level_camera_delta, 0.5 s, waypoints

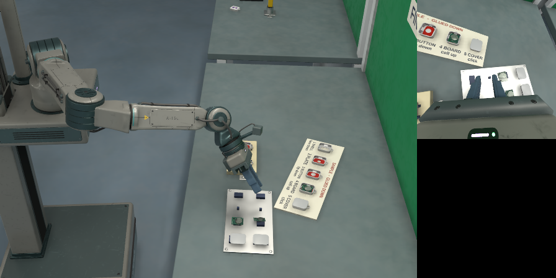R 133 1030 1165, 51 78 -35, -16 -32 -94, 25. Camera 1101, 0 60 80, 100 0 0

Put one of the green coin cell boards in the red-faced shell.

R509516438481477485500
